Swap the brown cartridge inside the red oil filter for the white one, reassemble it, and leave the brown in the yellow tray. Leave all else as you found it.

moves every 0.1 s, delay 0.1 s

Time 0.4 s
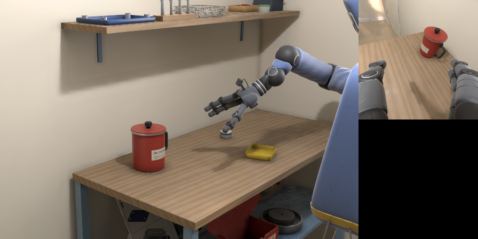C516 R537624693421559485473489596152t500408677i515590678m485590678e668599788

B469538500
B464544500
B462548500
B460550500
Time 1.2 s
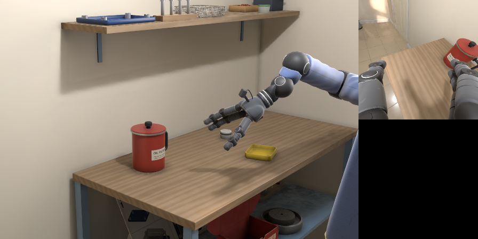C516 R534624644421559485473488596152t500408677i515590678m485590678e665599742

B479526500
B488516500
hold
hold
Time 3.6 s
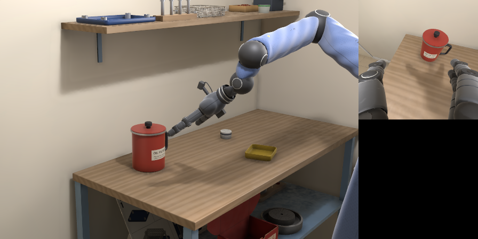C516 R504620659435565539551498586152t500408677i515590678m485590678e627538708

R477494518498519499500e470452456
R477493518498519499500e469456453
R477494519498519498500e469462452
R477494519498519498500e468468450
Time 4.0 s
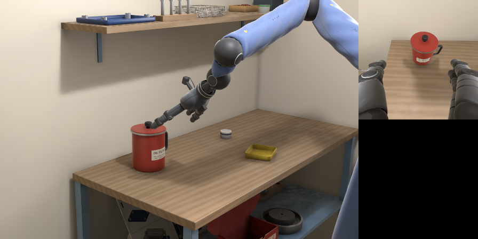C516 R494618669449568553572500569152t500408677i515590678m485590678e614517689

R476496520498519498500e468475451
R476499521498517499500e468490461
R480506521499511499500e475506482
R486513519500505499500
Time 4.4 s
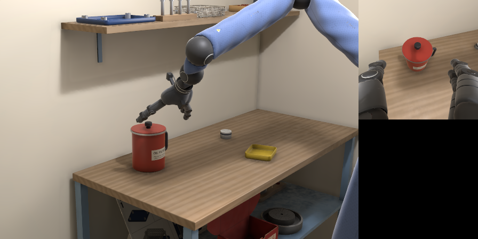C516 R484618680467571562588500547152t500408677i515590678m485590678e599507668

R494511512500502500500
hold
hold
hold
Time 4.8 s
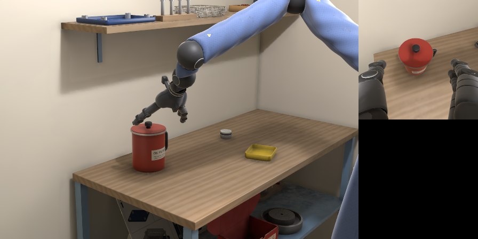C516 R482621683468571563589500545152t500408677i515590678m485590678e597510669

hold
hold
R499499498
R499498497
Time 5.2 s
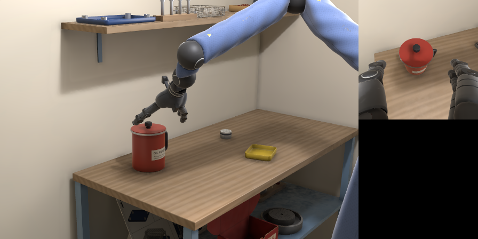C516 R482621683468571563589500546152t500408677i515590678m485590678e597510669

hold
hold
hold
R497509502504500502500
R494521505508500504500
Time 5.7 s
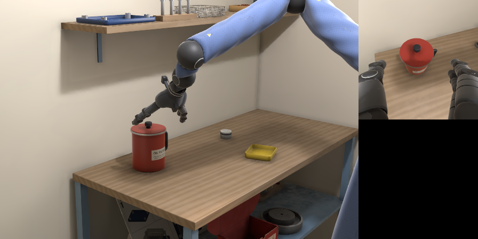C516 R482621683468571563589500546152t500408677i515590678m485590678e597510669

R491533507510499505500
R491537510512499506500
R492537510512500507500
R493534510511500506500e470529489
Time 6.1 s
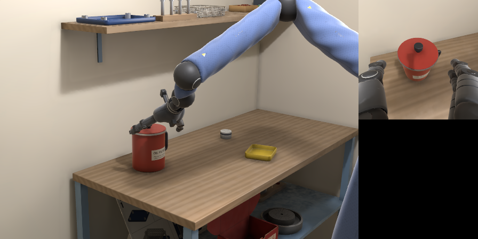C516 R478636687462558572589500546152t500408677i515590678m485590678e584521665

R494531510509500505500e473528489
R494528510509500505500
R495525510508500504500
R494522510507500503500
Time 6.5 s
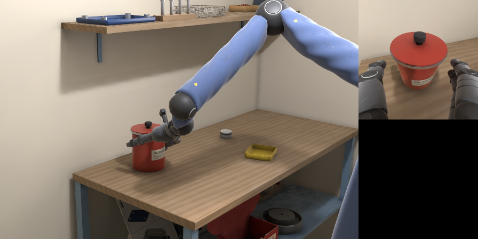C516 R475647692459546579589500546152t500408677i515590678m485590678e576529662

R494518511506500503500
R495516510505500503500
R495513510504500502500
R495512509504500502500
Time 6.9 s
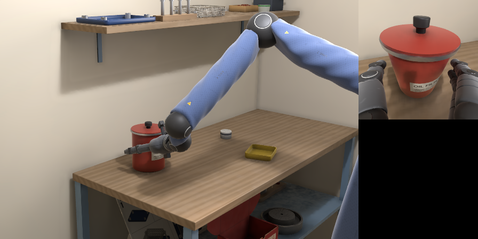C516 R473656697458538582589500546152t500408677i515590678m485590678e570538660

R497507505
hold
hold
hold
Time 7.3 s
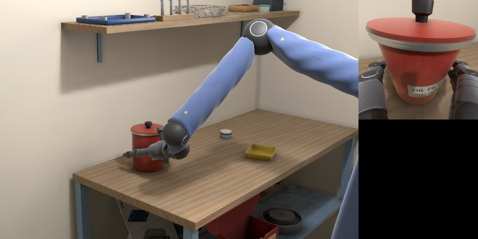C516 R471660700457534583589500546152t500408677i515590678m485590678e568543660

hold
hold
Rt500508500i500492500m500492500
Rt500512500i500488500m500488500
Rt500511500i500489500m500489500
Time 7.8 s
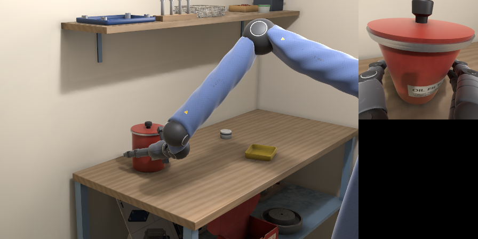C516 R471660700457534583589500546149t500413677i515585679m485585679e568543660

Rt500509499i500490499m500490499
Rt500507500i500489500m500489500
Rt500506500i500489500m500489500
Rt500506500i500501500m500495500
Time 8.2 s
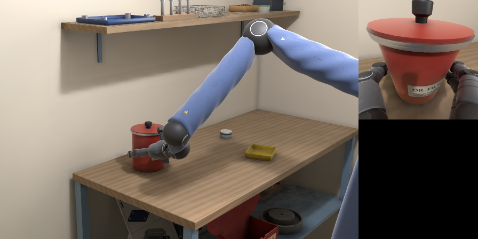C516 R471660700457534583589500546124t500425677i515572678m485571678e568543660

Rt500507502i500492501m500492501
Rt500521504i500481502m500482502
Rt500533502i500471501m500472501
Rt500532502
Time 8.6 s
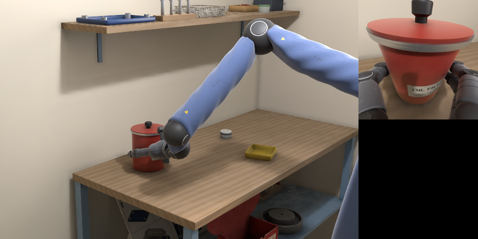C516 R471659700457534583589500546121t500426678i515570678m485570678e568543660

Rt500536500i500469500m500469500
R503499496500500500500
R509499490500499500500
R517499483501498500500
R523499477500497500500
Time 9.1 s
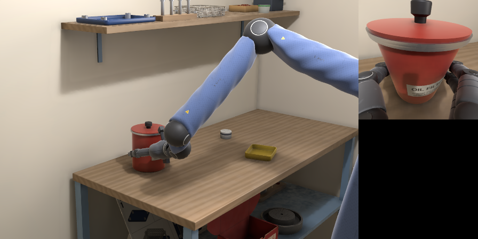C516 R472659699456534583588500547120t500425678i515569679m485568679e568542660

R528499473500496500500
R532499472500496499500e500492494
R534499471500497499500
R534499470500497500500e496492488
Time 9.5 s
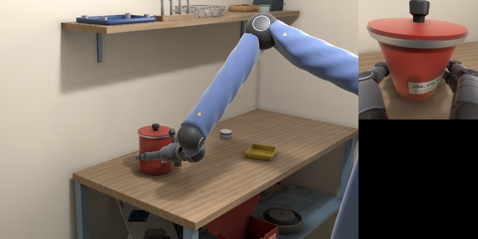C516 R482660690451534580585501552120t500424677i515567679m485567679e570538660

R532500469500496500500e491485473
R533499469501496499500e489485468
R533499470501497499500e491492477
R532499472500497499500e492494479
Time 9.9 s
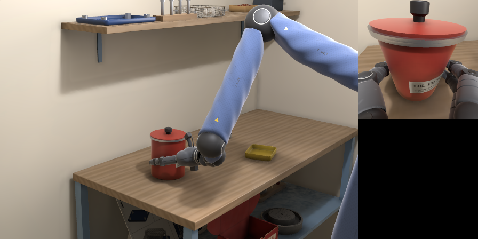C516 R494660679445534576581500558120t500424677i515567679m485567679e567531650

R525499478500498499500e492493476
R514499487e494497483
hold
hold
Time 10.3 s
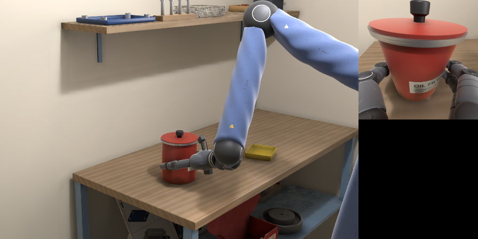C516 R503660671442534574579501561120t500424677i515567679m485567679e565528642

hold
Rt500519502i500486501m500486501
Rt500501500i500500501m500500501
Rt500499500i500502500m500502500
Rt500498500i500502500m500502500
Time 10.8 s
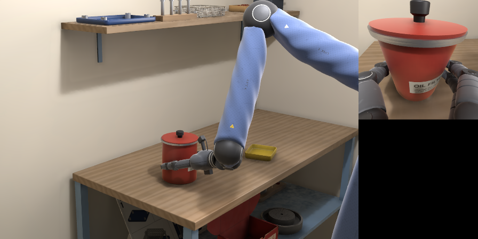C516 R504660671443534574579500561122t500423677i515568679m485568679e565528642

Rt500497500i500503500m500503500
Rt500494500i500508500m500508500
Rt500490500i500516500m500516500
Rt500494500i500515499m500515499
